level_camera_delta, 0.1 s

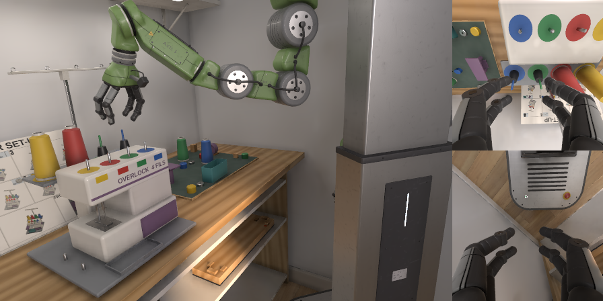R 466 586 1119, 0 100 0, -97 0 -22, 40, tips 18 -28 146, 18 28 147, -18 28 147, -18 -28 147. L -309 114 828, -30 94 16, -57 -4 -82, 54, tips 18 35 147, 18 -35 147, -18 -35 147, -18 35 147. Base. Camera 1236, -2 27 96, 100 7 0

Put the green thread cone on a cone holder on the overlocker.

R500500500500500500501i500500500m500500500r500500500 L518515551499512497501i500500500m500500500r500500500
